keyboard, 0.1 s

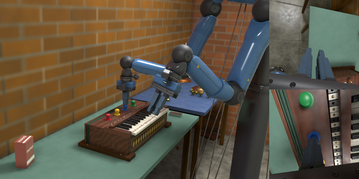R -30 511 1564, 0 100 0, 88 0 -47, 0. L 83 355 1004, -42 88 -21, -78 -23 58, 15. Base. Camera 677, 1 27 96, 100 -4 0

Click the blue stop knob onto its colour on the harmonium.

R> f1
